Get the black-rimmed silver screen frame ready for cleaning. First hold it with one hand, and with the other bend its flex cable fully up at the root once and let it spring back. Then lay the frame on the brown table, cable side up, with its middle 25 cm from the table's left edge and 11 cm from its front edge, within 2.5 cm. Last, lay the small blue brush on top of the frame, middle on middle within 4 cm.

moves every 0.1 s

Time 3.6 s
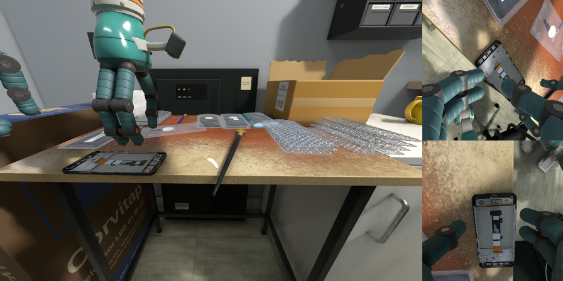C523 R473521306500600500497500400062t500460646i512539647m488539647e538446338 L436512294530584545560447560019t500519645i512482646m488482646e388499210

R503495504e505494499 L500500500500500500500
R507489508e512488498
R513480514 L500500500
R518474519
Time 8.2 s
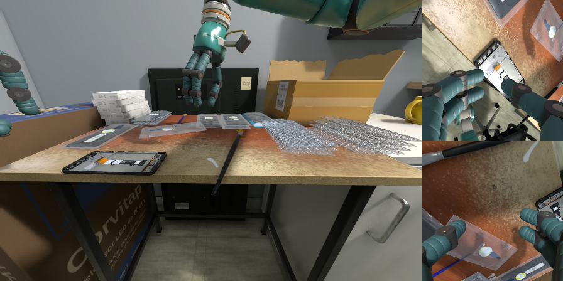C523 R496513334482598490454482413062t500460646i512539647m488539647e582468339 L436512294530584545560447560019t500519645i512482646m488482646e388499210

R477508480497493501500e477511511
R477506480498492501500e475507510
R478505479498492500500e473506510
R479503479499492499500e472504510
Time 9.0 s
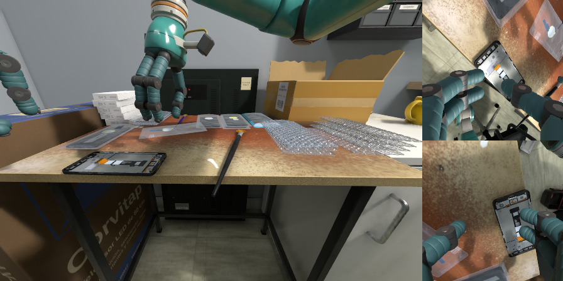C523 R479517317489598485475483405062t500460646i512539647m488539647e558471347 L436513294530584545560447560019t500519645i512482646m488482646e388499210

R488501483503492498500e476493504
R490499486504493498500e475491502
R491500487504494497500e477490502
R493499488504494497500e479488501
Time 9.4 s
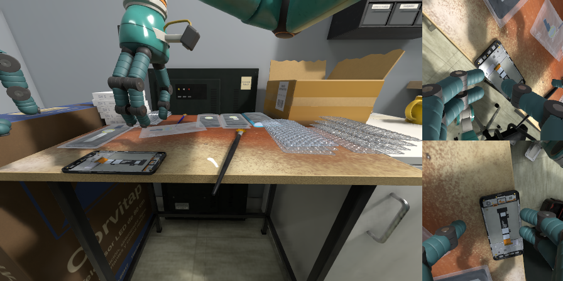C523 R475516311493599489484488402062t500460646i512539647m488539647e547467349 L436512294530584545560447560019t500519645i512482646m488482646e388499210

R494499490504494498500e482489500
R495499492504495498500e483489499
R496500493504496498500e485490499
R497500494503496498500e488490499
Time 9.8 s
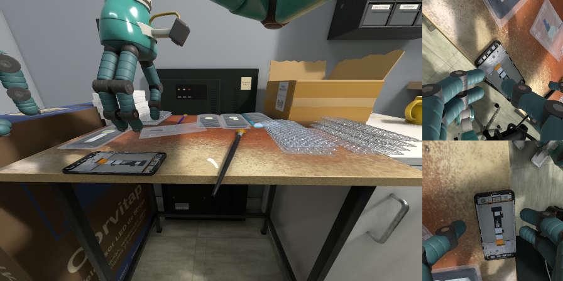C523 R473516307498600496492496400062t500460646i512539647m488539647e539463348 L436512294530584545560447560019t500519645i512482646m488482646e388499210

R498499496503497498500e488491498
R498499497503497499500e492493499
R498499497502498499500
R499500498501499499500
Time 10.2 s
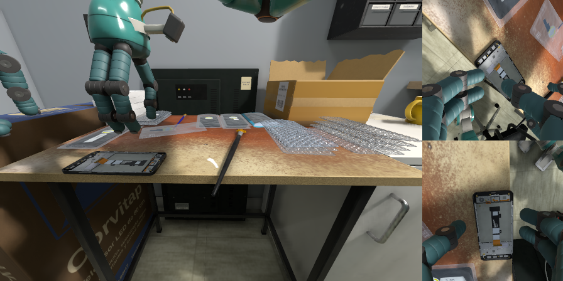C523 R472516306500600499496499400062t500460646i512539647m488539647e535460348 L436512294530584545560447560019t500519645i512482646m488482646e388499210

R499500499501499500500
R500500500e499496499
hold
hold
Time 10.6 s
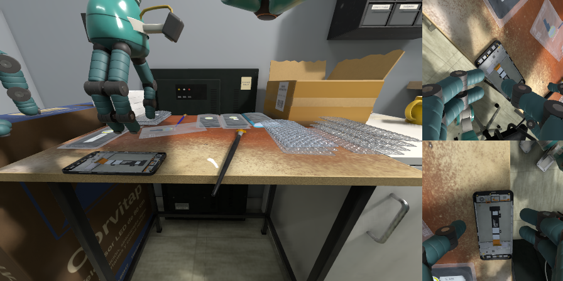C523 R472516306500600500497500400062t500460646i512539647m488539647e535459347 L436512294530584545560447560019t500519645i512482646m488482646e388499210

R500504500 L501502501
R500509500 L503504503
R500516499 L506507505499500500500
R500522499500500499500 L508508507499500501500
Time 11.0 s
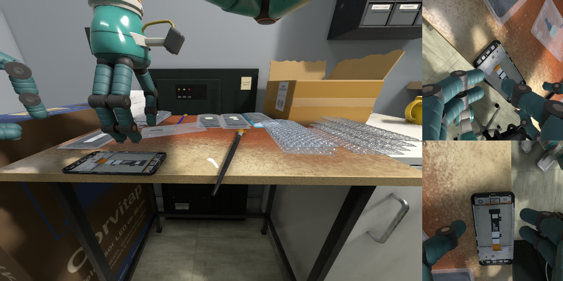C523 R472520306500600500496500400062t500460646i512539647m488539647e534461348 L437514295530585544560448560019t500519645i512482646m488482646e389500211

R500524499 L510510508499500501500
R500522500 L510511508
R501518500 L510511508
R501515500 L509511508499500501500
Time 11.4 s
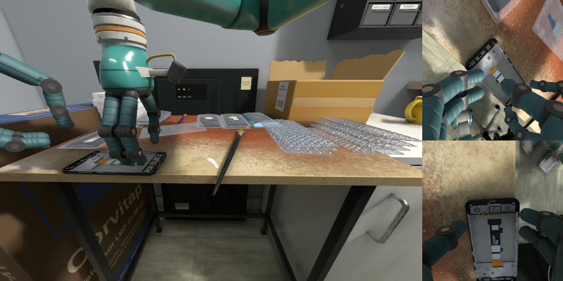C523 R473530305501600500496500400062t500460646i512539647m488539647e534466348 L442519299529585543560449561019t500519645i512482646m488482646e391502215

R500510500 L509511508
R500507500 L509510507
L507508505
L504505504499500501500
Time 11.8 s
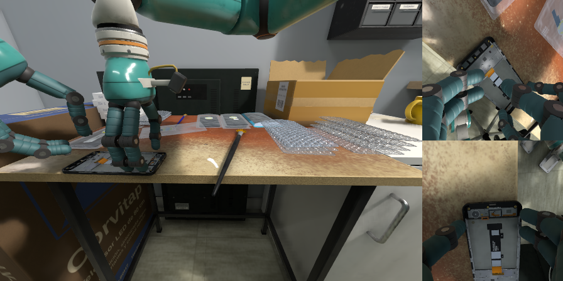C523 R473532305501600500496500400062t500460646i512539647m488539647e534468348 L445523301528586542561450562019t500519645i512482646m488482646e393503218

L502502502
L501500501500500500500
hold
hold
R500501500
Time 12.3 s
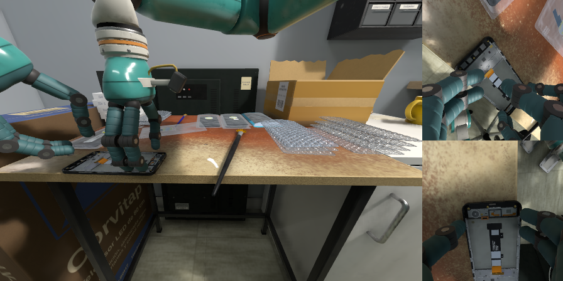C523 R473532305500600500496500400062t500460646i512539647m488539647e534468348 L446523302528586542561451562019t500519645i512482646m488482646e394503219

R500503500
R500505500
R500505500
R500504500
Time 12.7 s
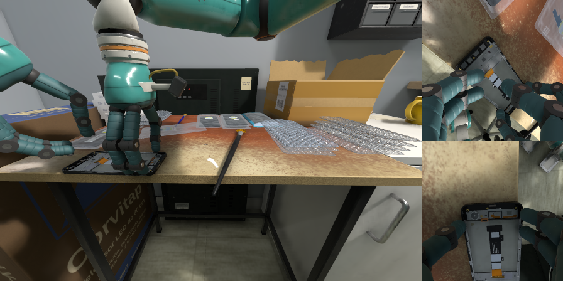C523 R472534305500600500496500400062t500460646i512539647m488539647e534469348 L446523302528586542561450562019t500519645i512482646m488482646e394503219

R500500500
hold
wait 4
Rt500503500i500497500m500497500
Rt500512500i500488500m500488500
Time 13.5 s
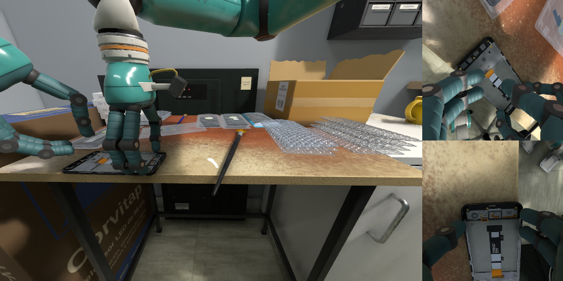C523 R473534305501600500496500400062t500460646i512539647m488539647e534469348 L446523302528586542561450562019t500519645i512482646m488482646e394503219

hold
Rt500512500i500488500m500488500
R500502501t500505499i500496499m500497499
R500502501t500516495i500488497m500488497
R500501501t500527491i500480495m500480495
Rt500530489i500476494m500477494
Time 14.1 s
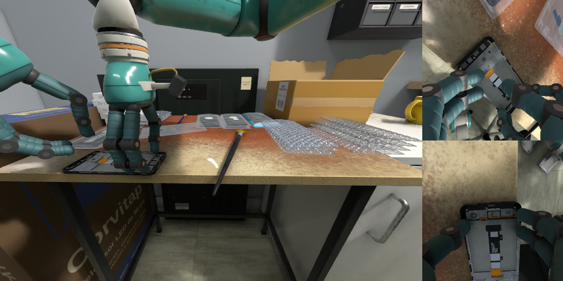C523 R472533305500600500496500400053t500465646i512535647m488535647e533469348 L446523302528586542561450562019t500519645i512482646m488482646e394503219

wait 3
R500501500
hold
hold
L500502502
L500503505
L499505509
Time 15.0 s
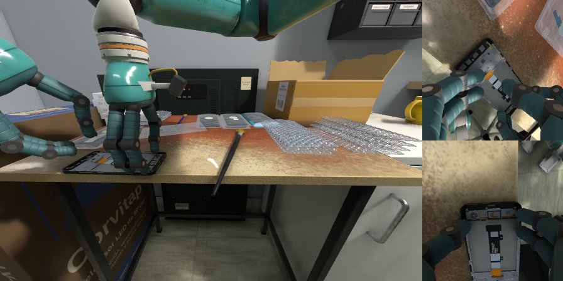C523 R472533305501600500496500400053t500466646i512535647m488535647e533469348 L446524303528586542561450562019t500519645i512482646m488482646e394504220

L498507512
L499509513
L499510513
L500509511501500500500
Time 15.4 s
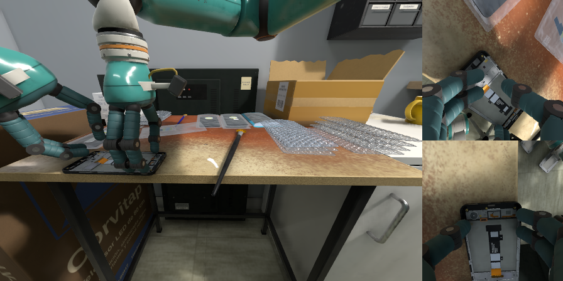C523 R472533305501600500496500400053t500466646i512535647m488535647e533469348 L445528309528586542561450562019t500519645i512482646m488482646e396504222

L500508508
L501506505
L501504503
hold
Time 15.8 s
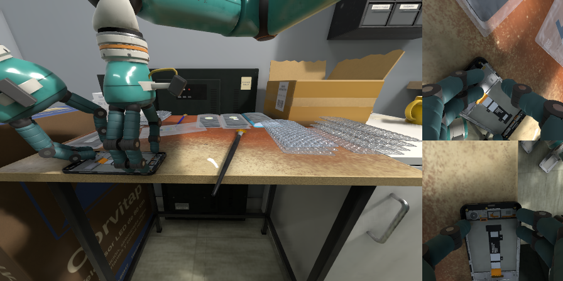C523 R472533305501600500496500400053t500466646i512535647m488535647e533469348 L445530311528586542561450561019t500519645i512482646m488482646e397505223

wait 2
L500501500
L500503500
L500504500
L500504500
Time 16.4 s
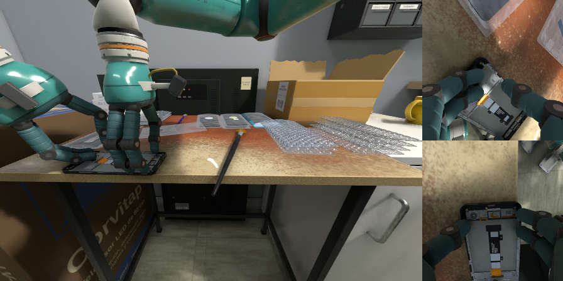C523 R472533305501600500496500400053t500466646i512535647m488535647e533469348 L445531311528586542561450561019t500519645i512482646m488482646e398506223

L500504500
R500500500 L500500500
hold
Lm500498501
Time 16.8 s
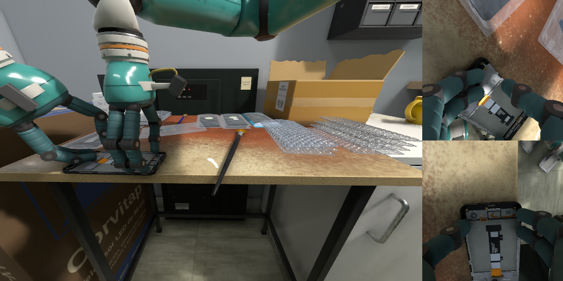C523 R472533305501600500496500400053t500466646i512535647m488535647e534469348 L445531311528586542561450561019t500519645i512483646m488483646e398506223

hold
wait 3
L501499500
L503499500m500498501
L504499500
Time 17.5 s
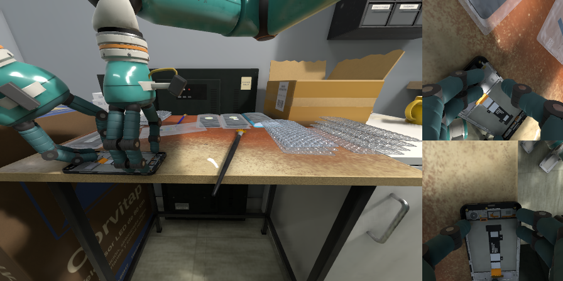C523 R472533305501600500496500400053t500466646i512535647m488535647e533469348 L446531311528586542561450561019t500519645i512482646m488482647e398506223

L504499499m500499500
L505500499m500500499
L505500500
L505500500m500501500
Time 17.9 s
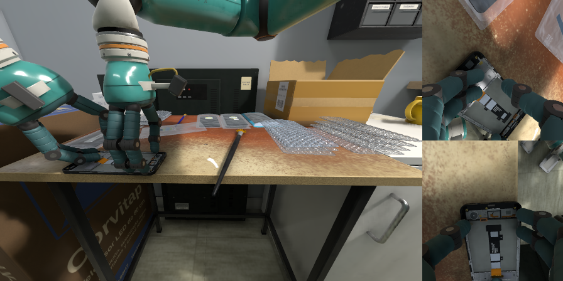C523 R473533305501600500496500400053t500466646i512535647m488535647e533469348 L448531311528586543561450562020t500519645i512482646m488480646e398506224

L499500500
L498501500
Lm500502500
Lm500501500
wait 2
L501498500
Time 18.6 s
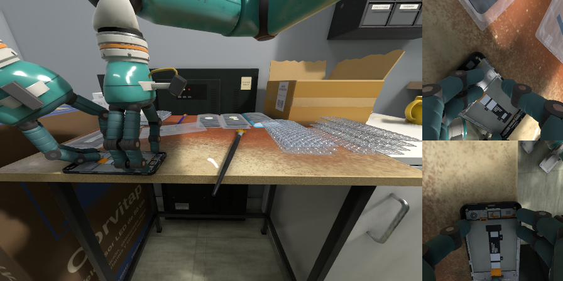C523 R473533305501600500496500400053t500466646i512535647m488535647e533469348 L447531311528586542561450561019t500519645i512482646m488482647e398506224

L502495500
L504492500
L505491500
L506492500
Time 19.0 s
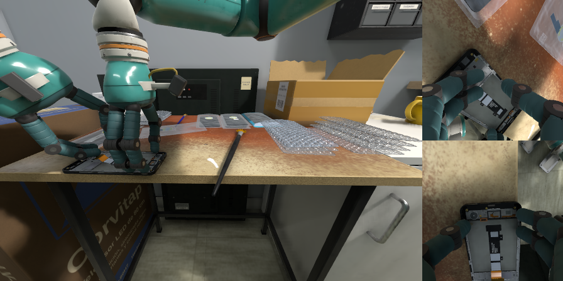C523 R473533305501600500496500400053t500466646i512535647m488535647e533469348 L449528310528586542561450561019t500519645i512482646m488482647e398505225

L507494500
L508497500
L508500500
L505505500500500499500
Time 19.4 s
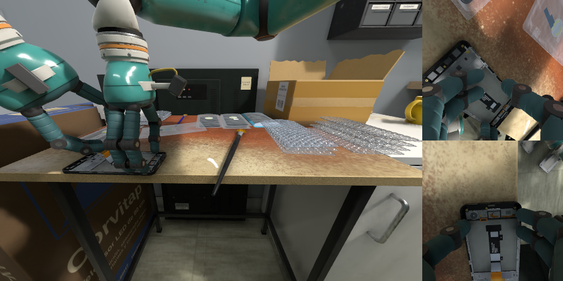C523 R472533305501600500496500400053t500466646i512535647m488535647e533469348 L452526310528586542561450561019t500519645i512482646m488483647e399504227

L501508500501500499500
L498510499502500499500
L498509499502500498500
L500506500
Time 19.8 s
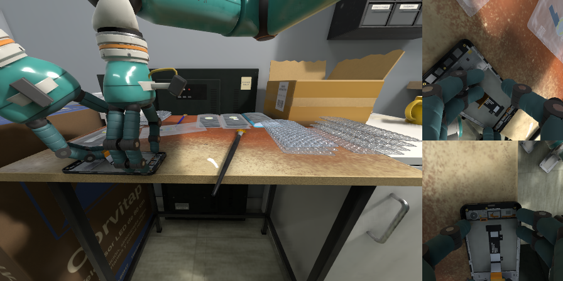C523 R472533305501600500496500400053t500466646i512535647m488535647e533469348 L452530310529585544560448561019t500519645i512482646m488483647e399507224

L501502500501500499500m500499500
L502501500501500499500
hold
hold
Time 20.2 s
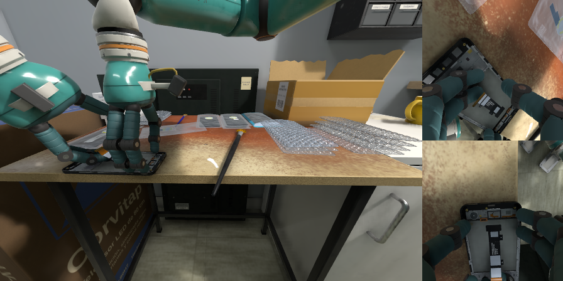C523 R472533305501600500496500400053t500466646i512535647m488535647e533469348 L452531310531584545559446560019t500519645i512482646m488482647e399508223

hold
hold
L500497500
R500499500 L500495500
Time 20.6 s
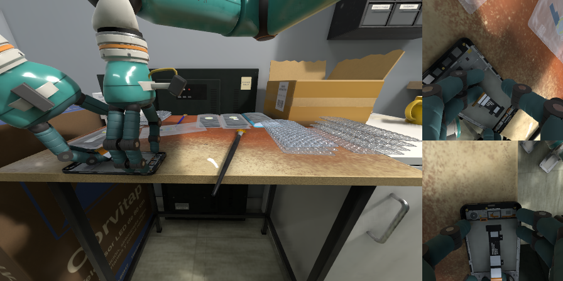C523 R472533305501600500496500400053t500466646i512535647m488535647e533469348 L452531310531584545559446560019t500519645i512482646m488482647e399508224

R500497500 L501495500
R500496500 L501495500
R500494500 L502494500
R500493500 L502493500
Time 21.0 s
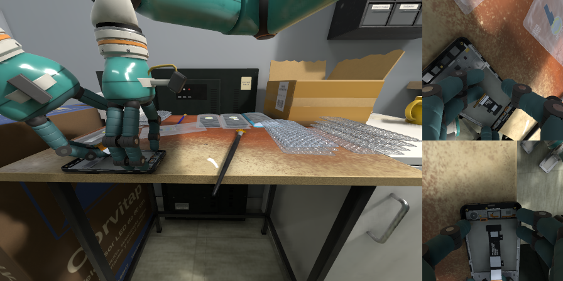C523 R472532305501600500496500400053t500466646i512535647m488535647e533468348 L453528310531584545559446560019t500519645i512482646m488482647e399507224

R500492500 L502493500
R500492500 L502493500
R500494500 L502494500
R500497500 L501496500
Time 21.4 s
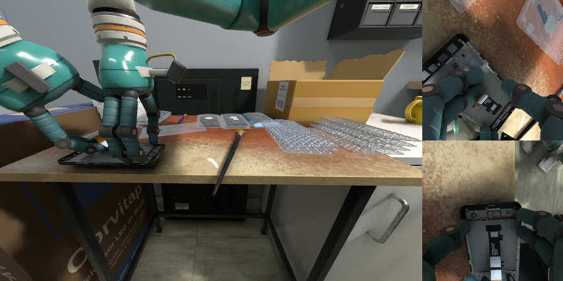C523 R472529305501600500496500400053t500466646i512535647m488535647e534466348 L454525310531584545559446560019t500519645i512482646m488482647e399505226

hold
R500499500
hold
hold
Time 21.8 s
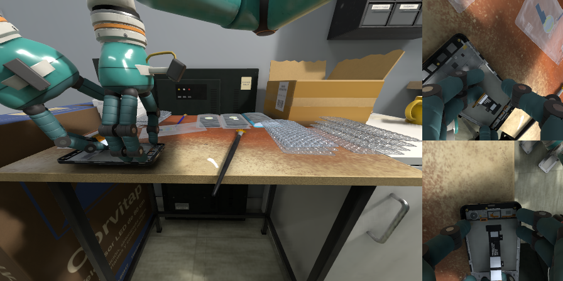C523 R473528305501600500496500400053t500466646i512535647m488535647e534466348 L454525310531584545559446560019t500519645i512482646m488482647e399505226

hold
L502500500502500499500
L504500499503500498500
L505501499503501498500
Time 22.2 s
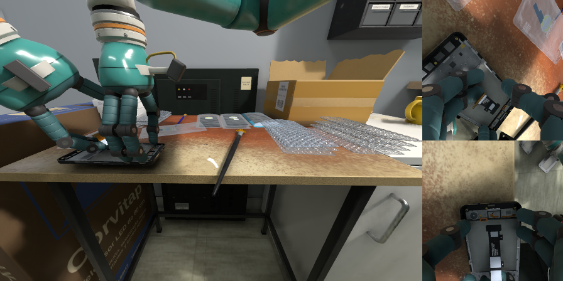C523 R473528305501600500496500400053t500466646i512535647m488535647e534466348 L455525310532582547559444558019t500519645i512482646m488482647e399506225

L505501499502501498500
L505500499502500498500
L505499499502500498500
L505500499502500498500
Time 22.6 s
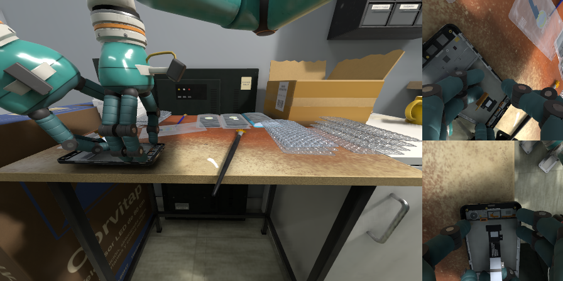C523 R473528305501600500496500400053t500466646i512535647m488535647e534466348 L457525310534580549557440556019t500519645i512482646m488482647e399508224

L505500500
L505499500501500499500
L505499500
L505500499
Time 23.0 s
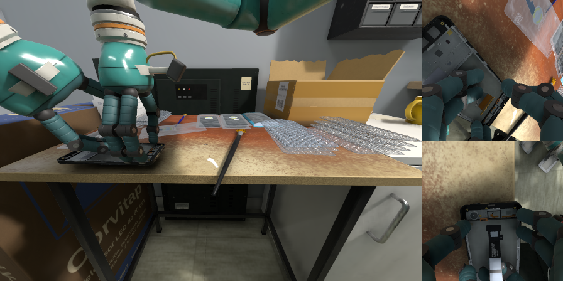C523 R473528305501600500496500400053t500466646i512535647m488535647e534466348 L459524310536578551556439555019t500519645i512482646m488482647e400509224

L506500500
L506499500
L505499500
L505499499m500501500
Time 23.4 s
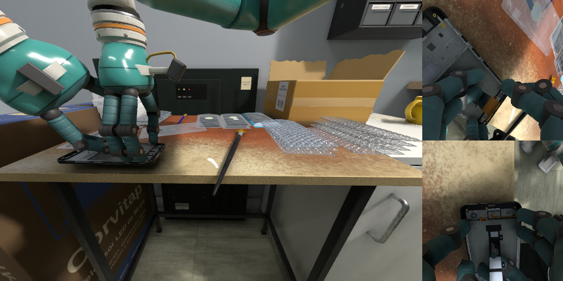C523 R473528305501600500496500400053t500466646i512535647m488535647e534466348 L461524310535579551556439555020t500519645i512482646m488480647e401509225

L499500500
Lm500503499
hold
Lm500503499
hold
Lm500503499
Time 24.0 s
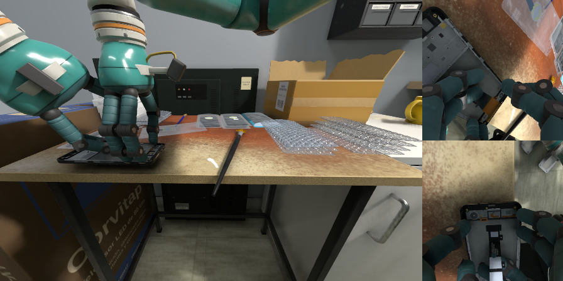C523 R473528305501600500496500400053t500466646i512535647m488535647e534466348 L461524310536579551556439555020t500519645i512482646m488481647e401509225

L499500500
L497500500
L494499500m500503499
L490499501499500501500m500502500
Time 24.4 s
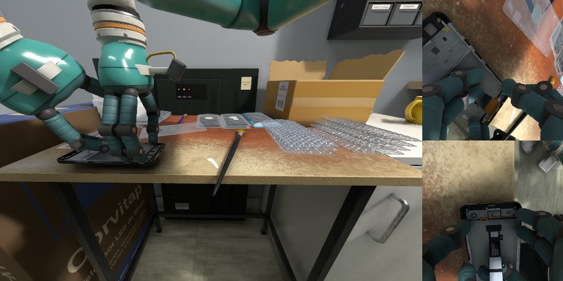C523 R473528305501600500496500400053t500466646i512535647m488535647e534466348 L459524310536579551557439555019t500519645i512482646m488483646e400509224

L487499503m500500501
L485498506m500499501
L484497508
L483495511m500499500
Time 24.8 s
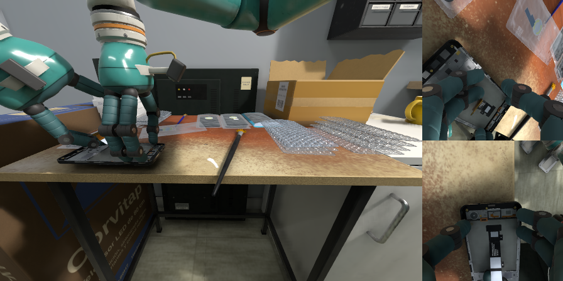C523 R473528305501600500496500400053t500466646i512535647m488535647e534466348 L452523313535579550557440556019t500519645i512482646m488483647e399507223

L480491511
L477487508
R501500501 L474485504
R503500505 L472484502
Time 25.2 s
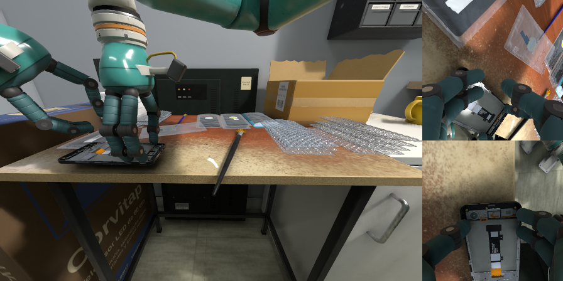C523 R473528305501600500496500400053t500466646i512535647m488535647e534466348 L444518315535579550557439556019t500519645i512482646m488482647e396503223

R505500510 L472483502499500500500
R508499516 L473483503
R511499521 L476486503
R512500524 L482490501
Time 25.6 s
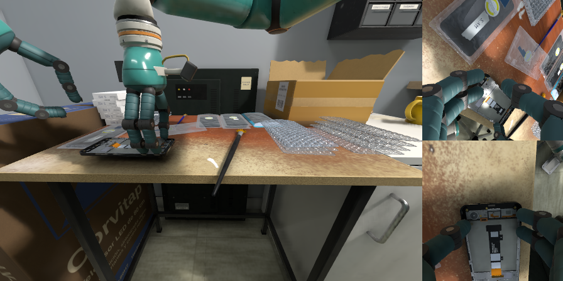C523 R477528313501600500496500400053t500466646i512535647m488535647e541465348 L431511316536579549557440556019t500519645i512482646m488482647e393497222

R512501524 L490494500
R512502522 L495497500
R510504519
R507507514 L500500500
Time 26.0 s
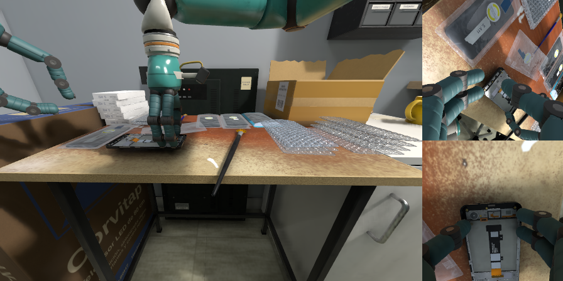C523 R481530322500600500496500400053t500466646i512535647m488535647e550464348 L429509316535579549557440556019t500519645i512482646m488482647e392496222

R505509510
R503508506
R502506503
R500504501
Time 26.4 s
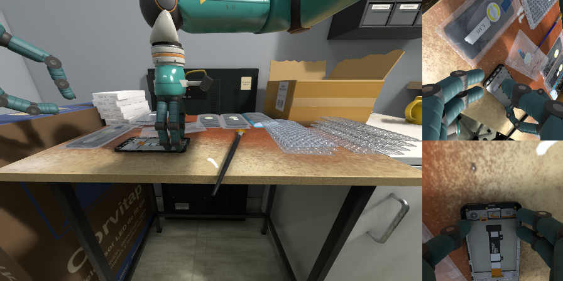C523 R482533324501600500496500400053t500466646i512535647m488535647e552465348 L429509316535579549557440556019t500519645i512482646m488482647e392496222

R500502500t500528491i500477494m500478494
Rt500517496i500487497m500487497
R500500500t500500499i500500499m500500499
Rt500491500i500506500m500506500
Rt500490500i500507500m500507500
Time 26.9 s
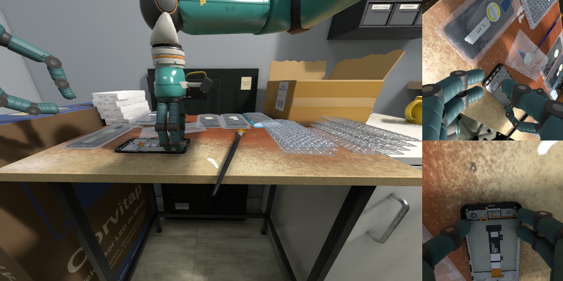C523 R482533324500600500496500400054t500465645i512536647m488536647e552465348 L429509316535579549557440556019t500519645i512482646m488482647e392496222

Ri500507500
Rt500497500i500503500m500503500
hold
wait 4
R500499500
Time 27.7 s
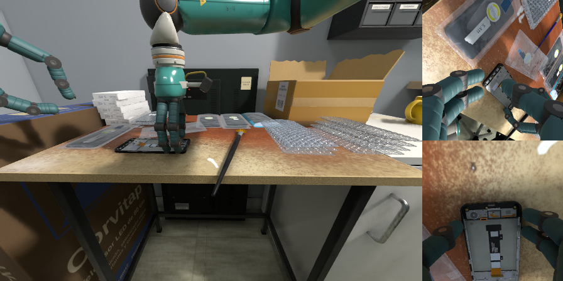C523 R482533324500600500496500400068t500457646i512542647m488542647e552465348 L429510316535579549557440556019t500519645i512482646m488482647e392496222

R500495500
R500490500
R500485500
R500485500
